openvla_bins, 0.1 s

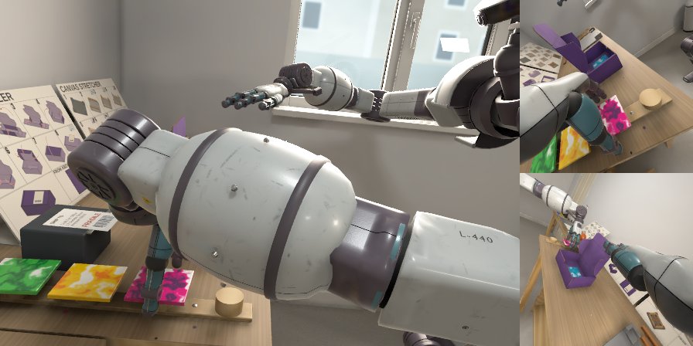R -14 -122 1080, -36 93 -5, -54 -26 -80, 35, tips 73 128 92, 38 178 119, 6 190 125. L -151 164 592, -10 95 28, -2 28 -96, 108, tips 22 6 153, 30 -122 155, 6 -122 154. Base. Camera 1227, 10 -95 -28

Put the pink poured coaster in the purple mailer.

128 128 128 128 128 128 76 128 128 128 128 128 128 128 128 128 127 129 131 128 128 128 232 128 128 128 128 128 128 128 128 128 128 128 128
